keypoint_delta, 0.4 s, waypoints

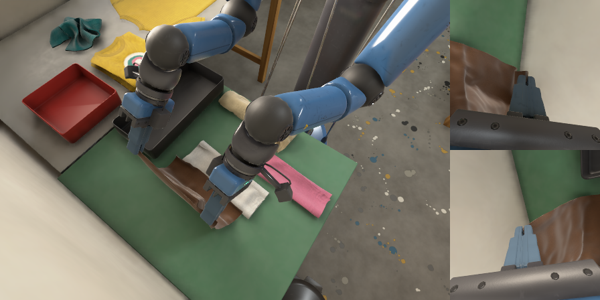R -190 497 271, -41 78 -47, 52 62 59, 2. L -24 507 124, -43 76 -48, -50 -65 -57, 2. Base. Camera 1503, 1 88 47, 100 -1 0

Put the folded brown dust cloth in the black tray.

R459503454499499498504504504 L461503455498495496502501501 B500500500
